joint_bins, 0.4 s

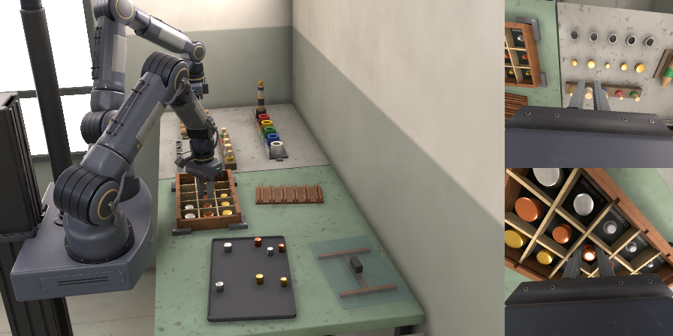R joints -54 69 1 84 -18 45 24, 327 206 34, 1 0 -100, -71 71 -1, 26. L joints 43 11 0 97 -17 58 -36, 324 518 185, 0 0 -100, 0 100 0, 14. Torso joints 577. Base. Camera 291 -1314 840, 11 90 -43, 99 -13 -3

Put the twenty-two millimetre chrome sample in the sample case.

127 122 129 128 129 134 127 60 128 128 128 128 128 128 128 33 128 128 128 128
